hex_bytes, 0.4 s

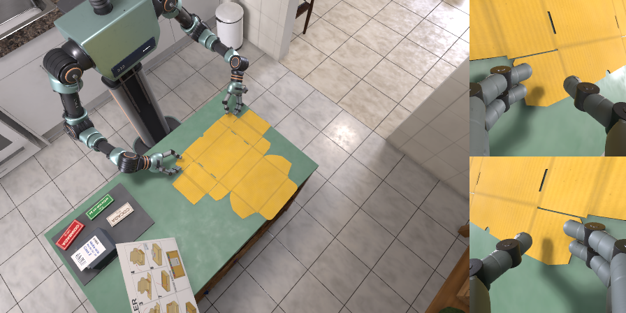R -279 1213 514, 73 63 27, -23 59 -78, 33, tips 0 -24 146, 12 23 147, -12 29 148. L -33 1213 792, -18 63 -75, -75 -59 -31, 33, tips 0 24 146, 12 -23 147, -12 -29 148. Base. Camera 1251, -1 91 41, 100 1 0

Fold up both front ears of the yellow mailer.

6827C97028147E57F3DCC8008008008008008008007D37F06549107A78148137E8DD68008008008008008008008347ED800800800
